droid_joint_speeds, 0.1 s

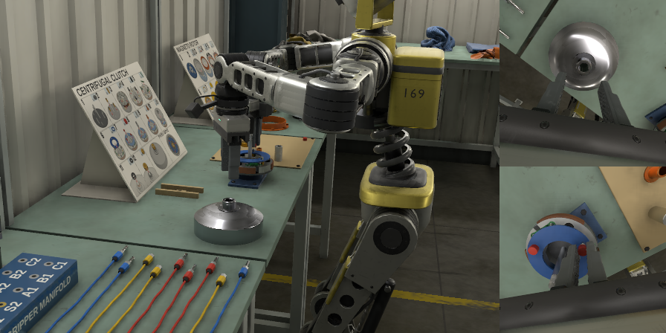R joints 77 27 -83 118 -100 96 -70, 336 -51 86, 0 0 -100, -34 -94 0, 12. L joints 93 92 -89 135 -88 93 -104, 283 340 136, 0 0 -100, 54 -84 0, 46. Torso joints 430. Base. Camera -90 1574 560, 25 -92 -31, -96 -27 3

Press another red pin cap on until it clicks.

[0.00, 0.00, 0.00, 0.00, 0.00, 0.00, 0.00, 1.00, 0.00, 0.00, 0.00, 0.00, 0.00, 0.00, 0.00, 0.58, 0.000, 0.000, 0.000, 0.00]
